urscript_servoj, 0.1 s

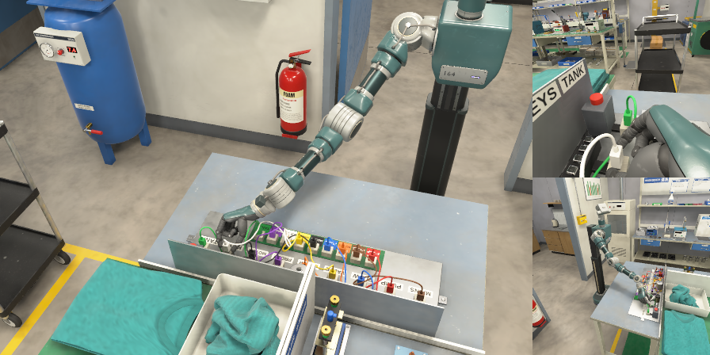R joints 47 23 3 31 -32 -39 112, 727 -543 851, 66 -9 -74, -7 -100 7, 14, tips 15 26 124, 15 67 125, 6 43 72, -10 40 65, -21 39 59. Torso joints 751. Base. Camera 1560 -55 2003, -68 -28 -68, -34 94 -5
servoj([0.8141, 0.4051, 0.0443, 0.5450, -0.5635, -0.6766, 1.9485])
rq_move(217)
set_thumb([0.015, 0.026, 0.124])
set_index([0.015, 0.067, 0.125])
set_middle([0.006, 0.043, 0.072])
set_ring([-0.010, 0.040, 0.065])
set_little([-0.021, 0.039, 0.059])
set_torso([0.751])
set_base([0.000, 0.000, 0.0000])

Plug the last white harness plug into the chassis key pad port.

servoj([0.8030, 0.4077, 0.0632, 0.5811, -0.5214, -0.6916, 1.9091])
set_thumb([0.015, 0.027, 0.124])
set_index([0.015, 0.069, 0.125])
set_middle([0.006, 0.043, 0.074])
set_ring([-0.010, 0.040, 0.066])
set_little([-0.021, 0.039, 0.060])
